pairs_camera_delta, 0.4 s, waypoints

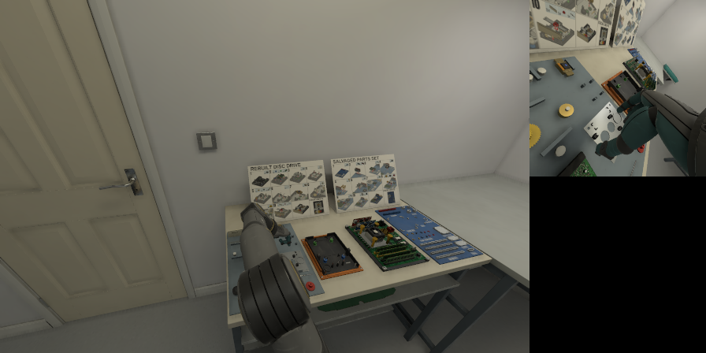R 60 268 685, 0 89 46, 96 -13 26, 42, tips 13 2 104, 12 76 106, 5 37 62. Base. Camera 629, 0 -89 -46

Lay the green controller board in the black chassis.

position x=-58 y=+30 z=-13 rotation rx=-0.5 ry=+12.7 rz=+6.3 grip=-1 thumb thumb_x=+0 thumb_y=+0 thumb_z=+0 index index_x=+0 index_y=+0 index_z=+0 middle middle_x=-1 middle_y=+0 middle_z=-1 | base forward=+0 left=+0 turn_left=+0.0
